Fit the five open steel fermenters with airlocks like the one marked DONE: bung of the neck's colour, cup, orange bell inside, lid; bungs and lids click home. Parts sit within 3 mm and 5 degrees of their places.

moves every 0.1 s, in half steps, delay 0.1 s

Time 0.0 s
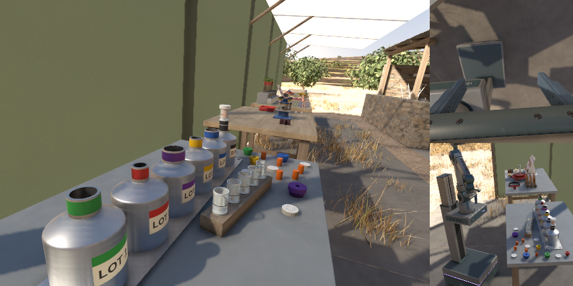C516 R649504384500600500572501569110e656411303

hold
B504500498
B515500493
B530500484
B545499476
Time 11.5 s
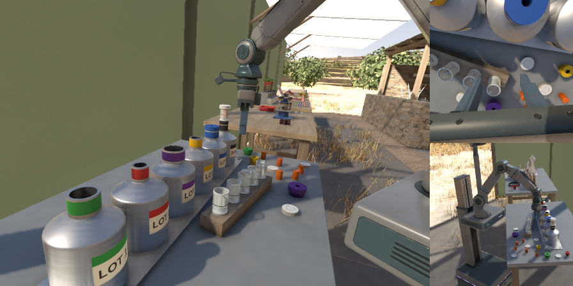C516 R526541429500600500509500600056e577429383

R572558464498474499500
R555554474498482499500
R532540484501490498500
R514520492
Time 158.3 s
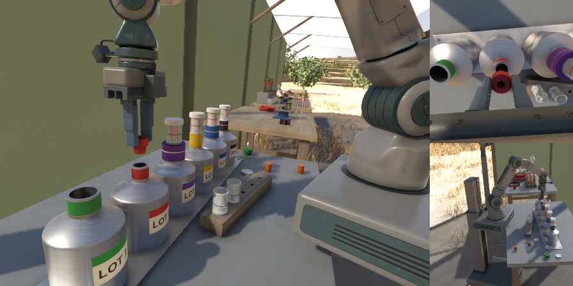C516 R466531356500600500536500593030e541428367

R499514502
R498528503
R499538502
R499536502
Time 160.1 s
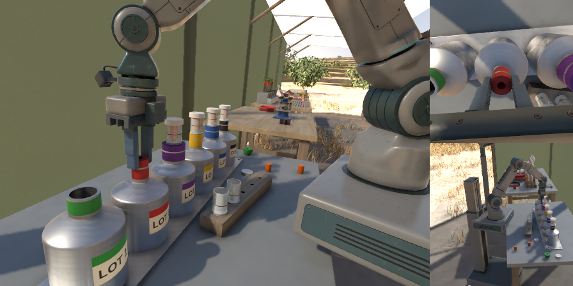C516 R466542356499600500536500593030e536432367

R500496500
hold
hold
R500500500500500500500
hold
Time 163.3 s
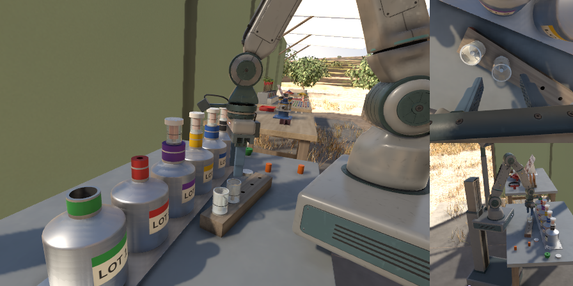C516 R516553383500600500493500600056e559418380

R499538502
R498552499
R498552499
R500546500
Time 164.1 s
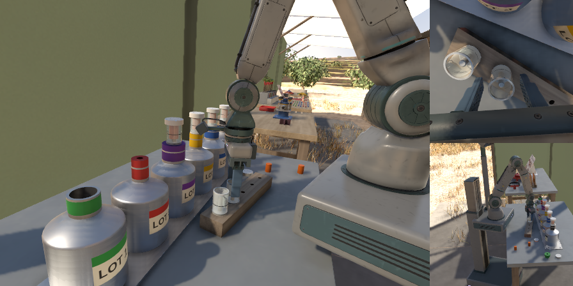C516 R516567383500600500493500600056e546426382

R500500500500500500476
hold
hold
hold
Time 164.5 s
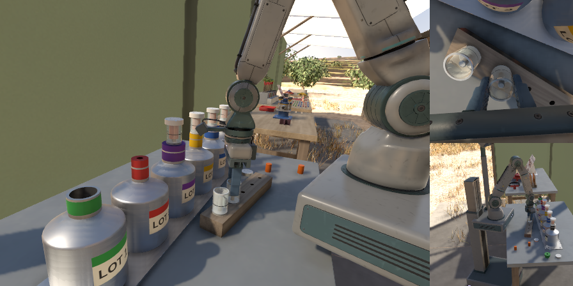C516 R515567383500600500493500600035e546426382

hold
R502500501500500500496
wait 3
R500472500
R498442499
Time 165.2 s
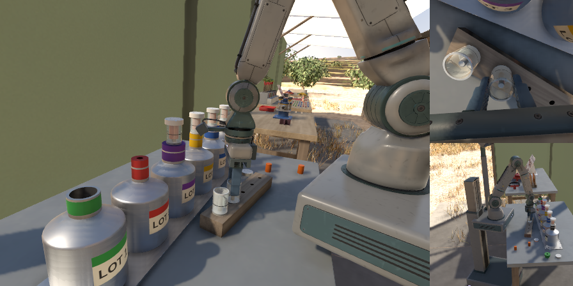C516 R516567383500600500493500600035e546426382

R494412495
R484402491500504500500
R463402480500512500500
R441412468500518500500
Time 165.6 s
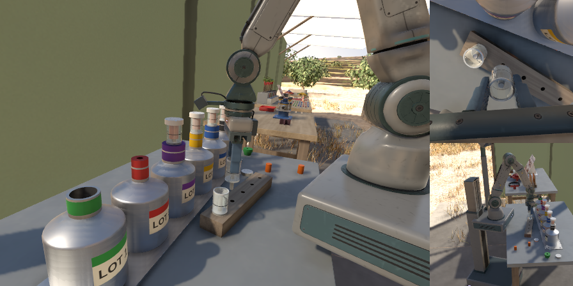C516 R513549382500600500494500600035e560418379

R426424459500522500500
R420432457500524500500
R418438453500524500500
R413442452500522500500
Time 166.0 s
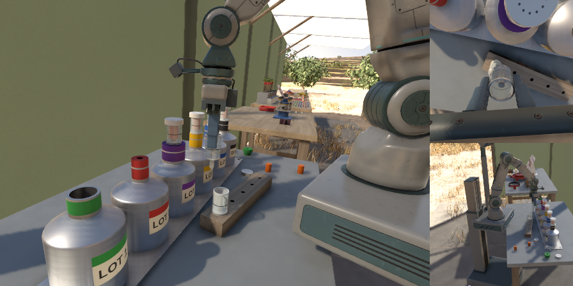C516 R499534374500600500510500599035e564416375

R410446450499522502500
R410450450499522502500
R410456450499522502500
R412464451500520500500
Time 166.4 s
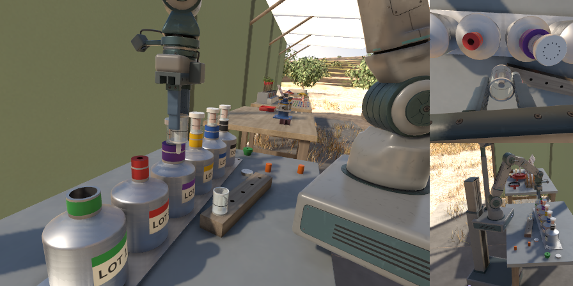C516 R481523364500600500525500597035e557419372

R424482461500516500500
R443498469500512500500
R469504484
hold
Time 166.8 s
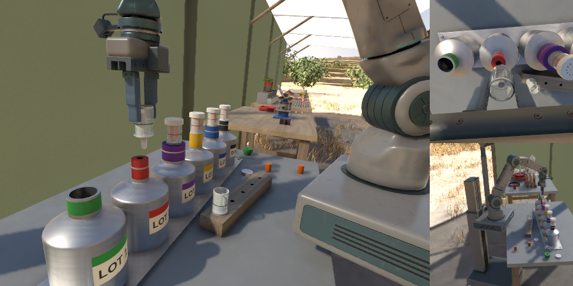C516 R467520356501600500535499593035e546425369

R500500500
hold
hold
R500514500
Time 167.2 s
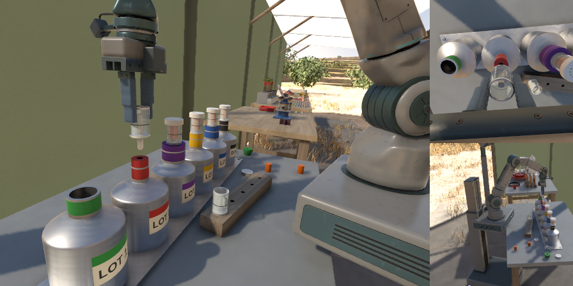C516 R466520356500600500536500593035e545425369

R497530500
R497540500
R497540500
R500536500
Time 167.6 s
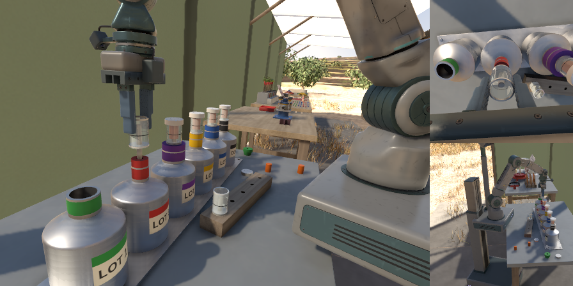C516 R466526356501600500536499593035e543427369

R500532500499500502500
R500520500
hold
hold
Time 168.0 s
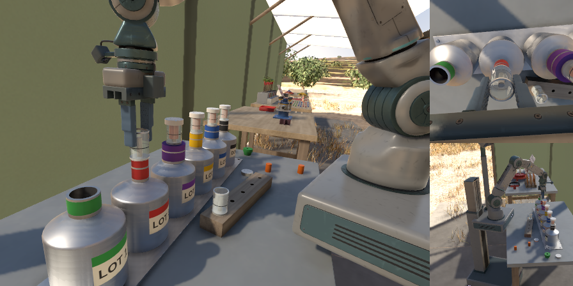C516 R466531356500600500536500593035e540428369

R500502500500500500516
hold
hold
R500500500
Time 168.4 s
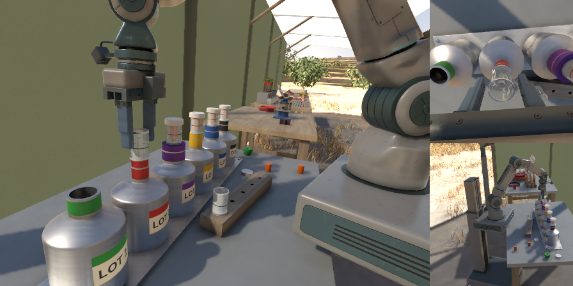C516 R466532356500600500536500593051e540428369

R500494500
R500472500
R505444504
R523430522
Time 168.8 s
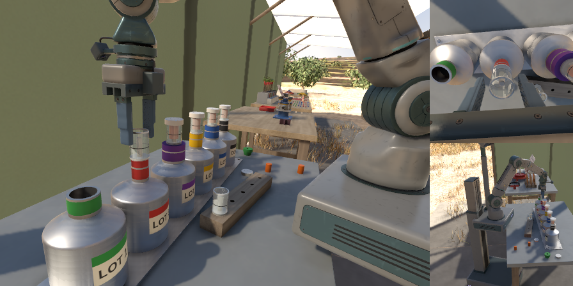C516 R465528356500600500536500593051e541428369

R547434548
R567458571
R577484581
R582504584
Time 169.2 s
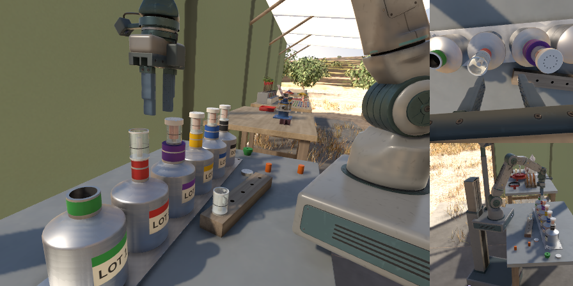C516 R475517366500600500535500593051e553421372

R583512585
R585518584
R584522581
R585526579
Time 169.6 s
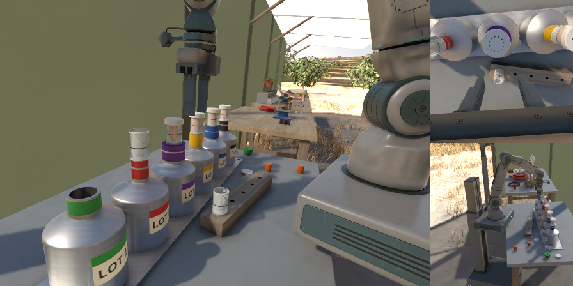C516 R492520383500600500536500593051e566416376

R585528579
R585530579
R585530577
R585532577501500498500
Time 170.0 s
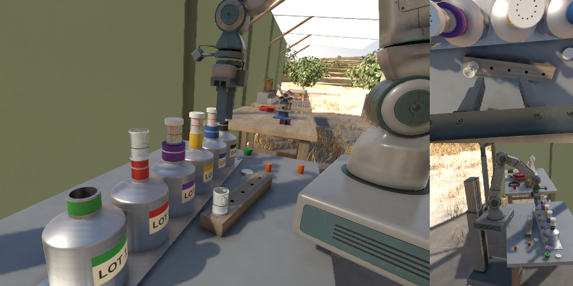C516 R509526399500600500536501593051e575413377

R586534575501500498491
R586536575
R587536573
R589538572
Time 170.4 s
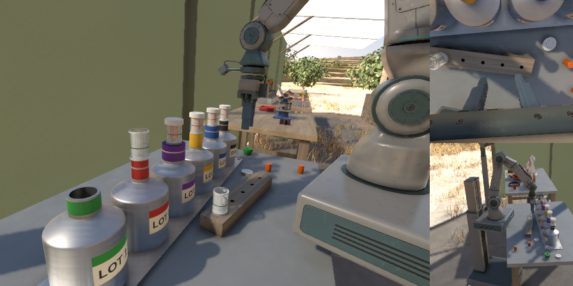C516 R527533414500600500536500593042e579413380

R589538572
R589540572
R590540570
R589542567
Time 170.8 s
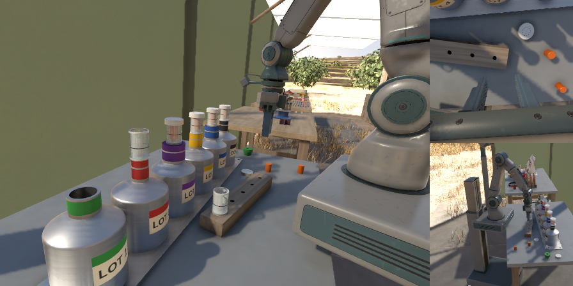C516 R545541428500600500536500593042e580413385

R591544566
R591546566
R591546566
R589546565
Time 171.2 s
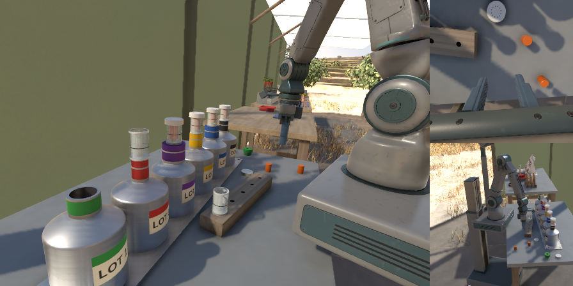C516 R563550441500600500536500593042e578416396

R589548562e508530576
R588552559
R583554555
R568552546
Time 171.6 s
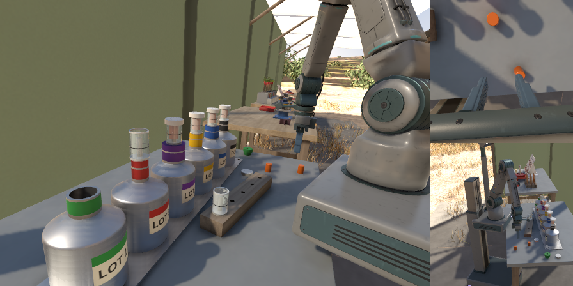C516 R580560454500600500536500593042e580422412

R549546532
R524530515
hold
hold
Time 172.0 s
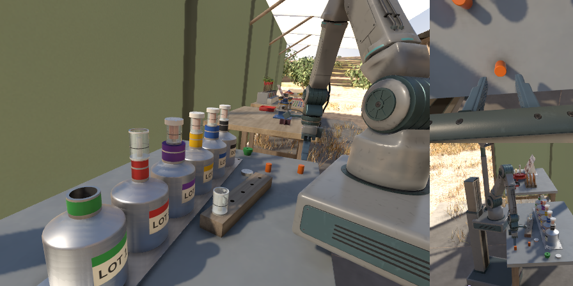C516 R589568459500600500536500593042e586428424

hold
hold
R497520500
R493540500
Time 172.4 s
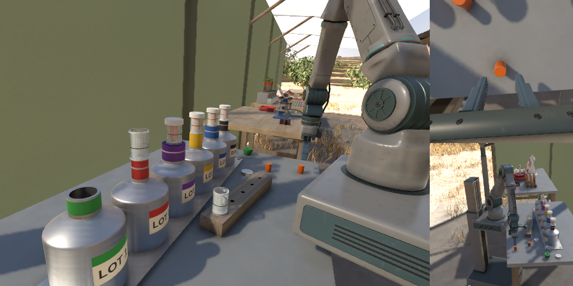C516 R589568459500600500536500593042e585428424

R494548501
R497538500
R498520499
R500508500
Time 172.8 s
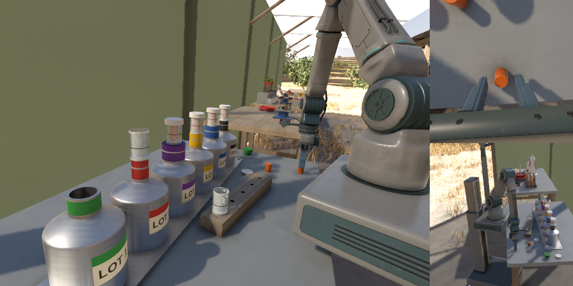C516 R588576459500600500536500593042e585433431

hold
R500500500500500500476
hold
hold
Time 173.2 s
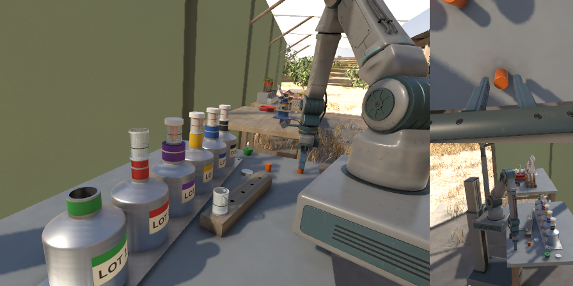C516 R588577459500600500536500593023e586434432

hold
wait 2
R492474494
R482448487
R457430470
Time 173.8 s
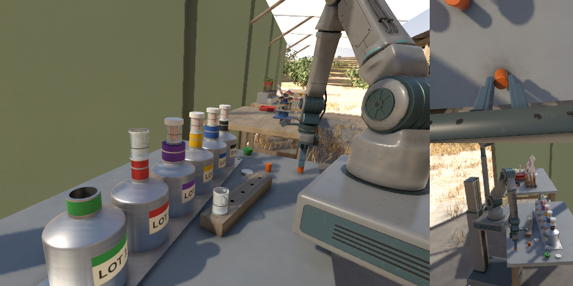C516 R587574459500600500536500593021e585433431

R435430456
R420432447
R418436443
R417440440
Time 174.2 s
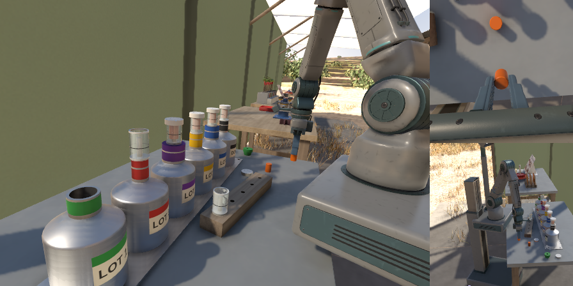C516 R574560450500600500536500593021e578423414

R415442441
R414444438
R414446438
R414446435
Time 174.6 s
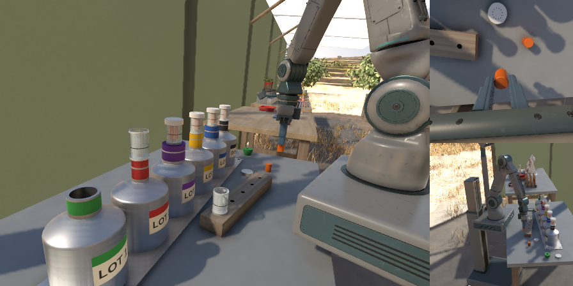C516 R557548438500600500536499593021e576416395

R414448435
R414450435
R415450433
R415452431
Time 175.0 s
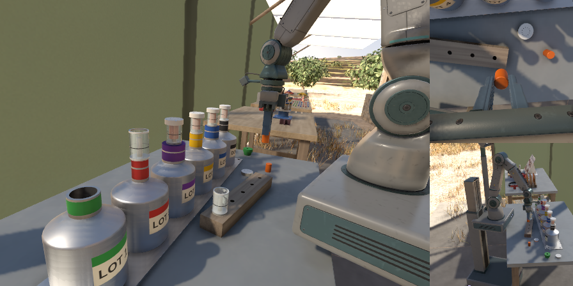C516 R540538425501600500536499593021e580413384

R415452431
R415454431
R416456429
R417458427
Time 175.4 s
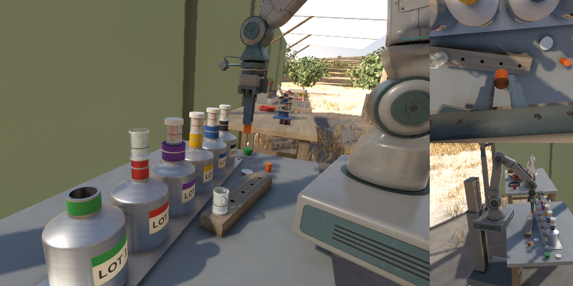C516 R523528411501600500536499593021e581412378

R418458426
R417460425
R417460425
R418462423
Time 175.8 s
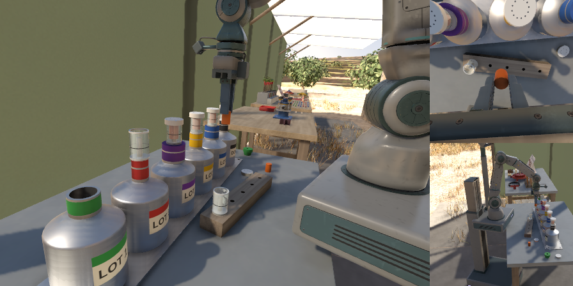C516 R506520396501600500536499593021e577413376

R418464423
R419468421
R417470420
R419474419
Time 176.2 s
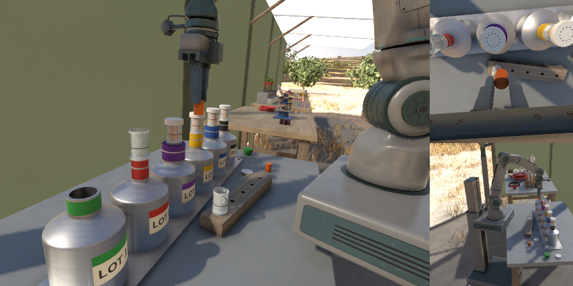C516 R489513380501600500536499593021e569415375

R420478417
R420490417e435526473
R423502419
R441524438
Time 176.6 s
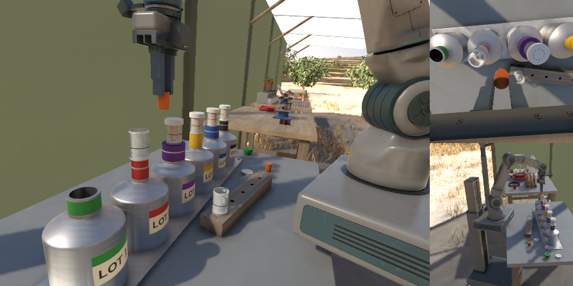C516 R473509363501600500536499593021e557419371

R464536461
R485528484
hold
hold
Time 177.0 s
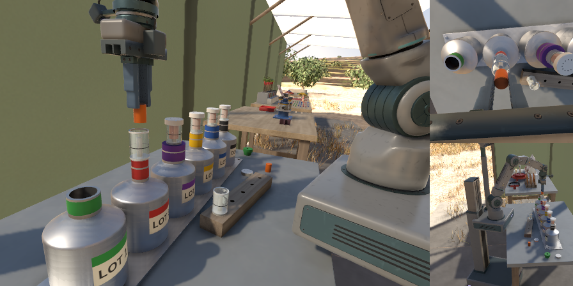C516 R466514356501600500536500593021e547424367

R499500502
R499500502
R499508502
R499520502
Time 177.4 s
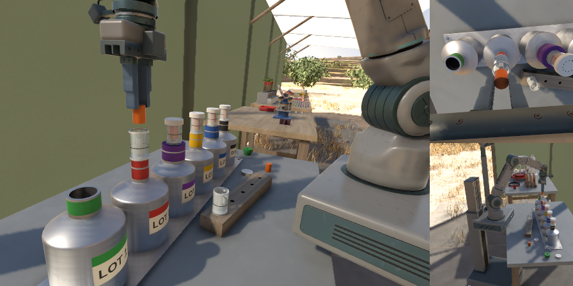C516 R466515356501600500535500594021e547424368

R496532502
R496538502
R499536502
R502532501
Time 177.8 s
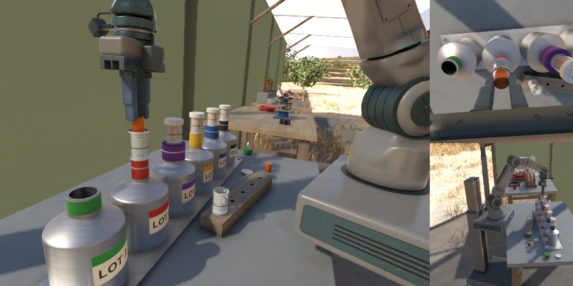C516 R465521356501600500535500594021e545426367

R500522500
hold
hold
hold
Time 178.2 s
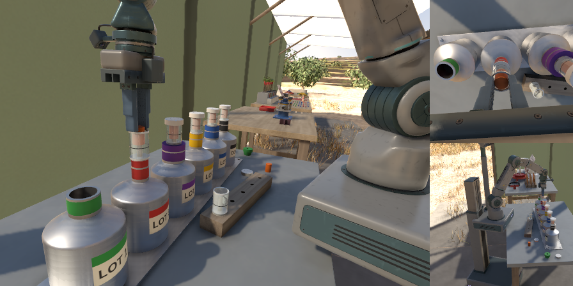C516 R465525356501600500535500593021e543427367

R503498500
R503500500
R503500500
R501500498500500500510
hold
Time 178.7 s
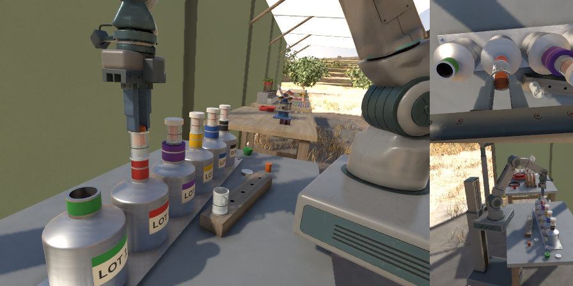C516 R466525356500600500535500593021e543427367

hold
hold
hold
hold
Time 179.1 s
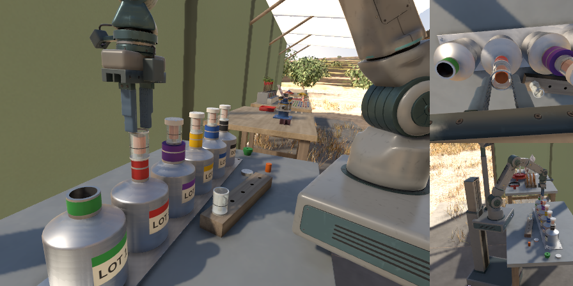C516 R466525356500600500535500594031e543427367

hold
hold
hold
hold
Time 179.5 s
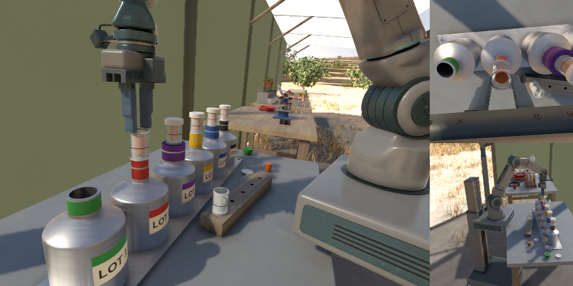C516 R466525356500600500535500593031e543427367

R500480517
R500462537
R500456570
R502466597
R502476614
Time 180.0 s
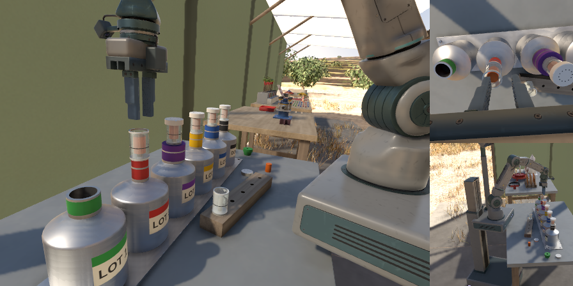C516 R466519363500600500535500594031e546425370

R505482616
R508488616
R512492617
R515496619
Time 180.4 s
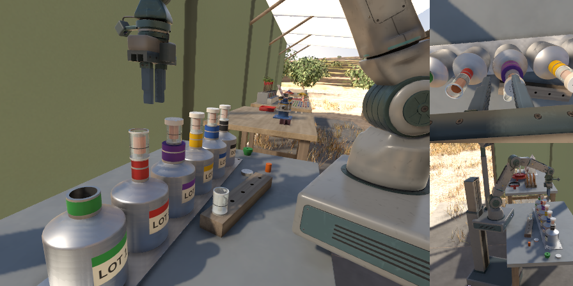C516 R466515386500600500535500594031e548424378

R517498618
R521500616
R523502615
R526506615
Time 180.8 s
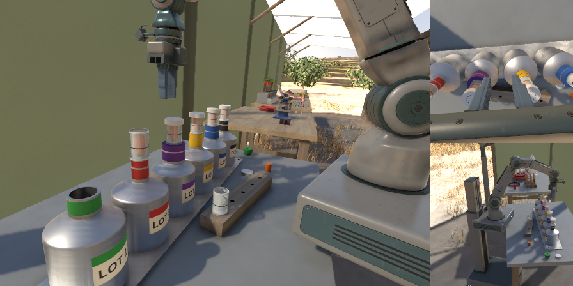C516 R470514409500600500535500594031e548425386

R529508614
R533510612
R537512610
R540516610
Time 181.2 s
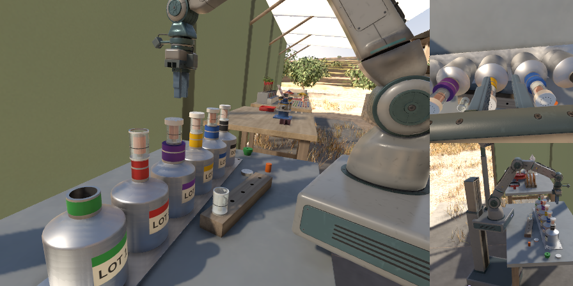C516 R475516432500600500535500594031e549427395

R541518608502500501532
R545520607
R547522603
R550526603
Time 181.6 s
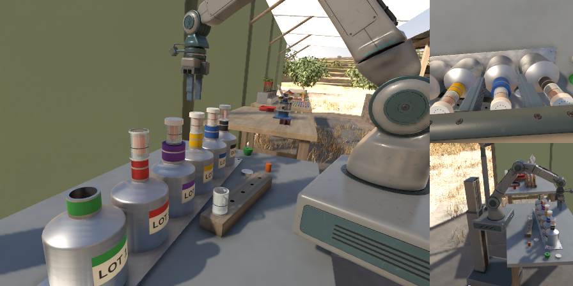C516 R484519454500600500535500594063e549430404

R551530601
R555532599
R558536596
R560542593
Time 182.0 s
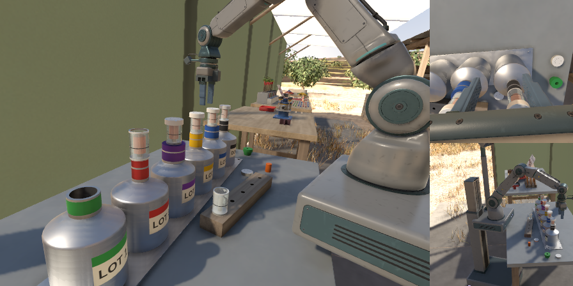C516 R494525475500600500535500594063e551435415

R560546590
R559550587
R559556582
R559564577
